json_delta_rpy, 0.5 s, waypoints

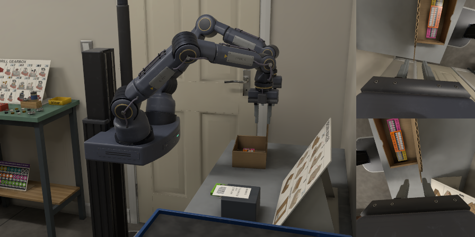R 570 -55 215, 0 1 -100, 100 2 0, 35. L 556 220 216, 0 0 -100, -99 -10 0, 35. Base. Camera 774 -1660 684, -31 91 -28, 95 32 -3

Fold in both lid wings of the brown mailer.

{"right": {"position": {"x": 16.5, "y": -11.1, "z": 1.3}, "rotation": {"roll": -0.2, "pitch": 0.2, "yaw": 5.0}}, "left": {"position": {"x": 0.9, "y": -1.6, "z": 0.7}, "rotation": {"roll": 0.0, "pitch": -0.1, "yaw": 0.0}}, "base": {"forward": 0.0, "left": 0.1, "turn_left": 0.0}}
